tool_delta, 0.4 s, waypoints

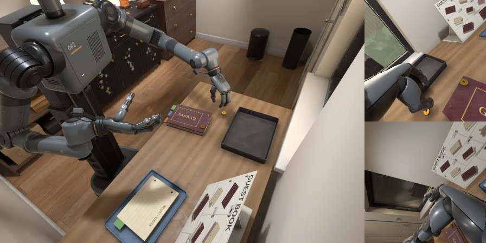R -147 448 484, 65 -21 73, 74 38 -55, 96, tips 17 -13 122, 29 106 123, 6 107 125, -18 107 121. L 144 684 755, -8 99 -8, -67 1 74, 33, tips 17 -22 124, 26 -72 125, 6 -71 125, -13 -40 66. Camera 812, -4 73 68, 100 5 0

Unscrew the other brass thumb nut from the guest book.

R500500500 L529502506499499565501t500501500i500500500m500499500r500500500
